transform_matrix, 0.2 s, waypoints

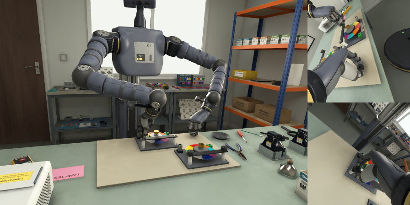R 407 -131 82, 0 -2 -100, -99 14 0, 19, tips 15 30 124, 23 64 125, 6 64 125, -10 43 56, -22 42 51. L 388 189 30, 0 0 -100, -6 100 0, 18, tips 15 -29 124, 23 -62 126, 6 -62 126, -10 -41 58, -21 -39 53. Base. Camera 1148 -489 444, -85 47 -24, 47 88 3
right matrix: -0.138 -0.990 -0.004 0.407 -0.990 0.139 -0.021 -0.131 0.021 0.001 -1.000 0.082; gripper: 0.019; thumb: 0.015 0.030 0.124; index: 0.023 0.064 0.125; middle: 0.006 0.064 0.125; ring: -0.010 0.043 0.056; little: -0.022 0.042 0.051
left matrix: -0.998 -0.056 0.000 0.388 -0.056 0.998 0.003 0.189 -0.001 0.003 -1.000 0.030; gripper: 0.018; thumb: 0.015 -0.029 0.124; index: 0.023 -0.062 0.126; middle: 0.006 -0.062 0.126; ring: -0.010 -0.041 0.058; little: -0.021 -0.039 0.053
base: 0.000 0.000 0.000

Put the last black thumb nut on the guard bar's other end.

right matrix: -0.139 -0.990 -0.003 0.407 -0.990 0.139 -0.021 -0.131 0.021 0.001 -1.000 0.082; gripper: 0.003; thumb: 0.016 0.039 0.122; index: 0.023 0.059 0.124; middle: 0.006 0.059 0.124; little: -0.021 0.041 0.051
left matrix: -0.988 -0.157 0.001 0.390 -0.157 0.988 0.003 0.184 -0.001 0.003 -1.000 0.055; gripper: 0.004; thumb: 0.016 -0.039 0.122; index: 0.023 -0.057 0.124; middle: 0.006 -0.056 0.124; ring: -0.010 -0.041 0.057; little: -0.021 -0.040 0.051
